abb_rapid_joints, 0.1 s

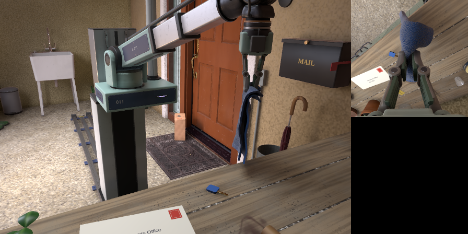R joints -11 108 132 143 0 -108 45, 737 128 1138, 0 0 -100, 57 82 0, 8. Torso joints 648. Base. Camera 1232 -344 1291, -84 43 -34, 45 89 0
MoveAbsJ [-10.5,108.0,131.8,142.5,0.0,-107.9,45.3], vmax, fine, tool0;
g_MoveTo 8.3;
Set_torso [648.4];
Set_base [0.0,0.0,0.0];

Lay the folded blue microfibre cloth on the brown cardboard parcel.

MoveAbsJ [-10.6,108.7,118.2,128.8,0.0,-108.6,32.6], vmax, fine, tool0;
g_MoveTo 6.0;
